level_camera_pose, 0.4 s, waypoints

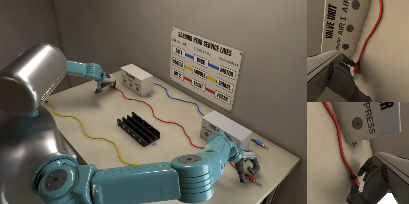R 350 766 639, 34 85 -39, 76 0 65, 14, tips 17 26 106, 18 67 108, 6 44 74. L -268 759 1268, -34 85 40, -77 0 -64, 72, tips 15 12 123, 15 -106 124, 6 -44 74. Base. Camera 774, 0 56 83, 100 0 0
R588691410534585461576500565014t500500500i500500500m500500500 L433690567466585540423500436072t500500500i500500500m500500500 B500500500

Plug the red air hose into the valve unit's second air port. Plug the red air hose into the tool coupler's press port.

R588693410534585461576500565014i499500500m500499500 L430690564466585540423500436072i501500501
